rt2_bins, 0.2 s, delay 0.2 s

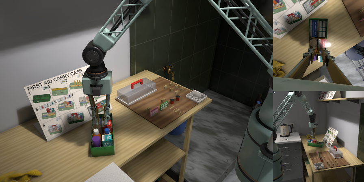R 626 543 158, 1 0 -100, -68 -73 -1, 28. Camera -123 1015 847, 62 -58 -52, -69 -73 0

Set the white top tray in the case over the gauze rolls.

0 123 84 128 128 128 89 214
